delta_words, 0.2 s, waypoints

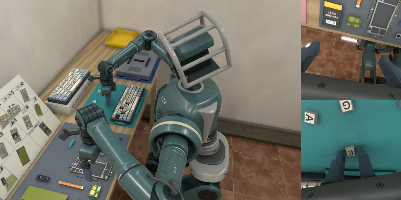R -193 866 1031, 0 100 0, -4 0 100, 24. L -149 683 495, 0 100 0, 22 0 98, 110. Base. Camera 887, 3 64 77, 100 -4 0

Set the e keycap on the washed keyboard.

R down 9 tipaway 0 L right 0 B500500500
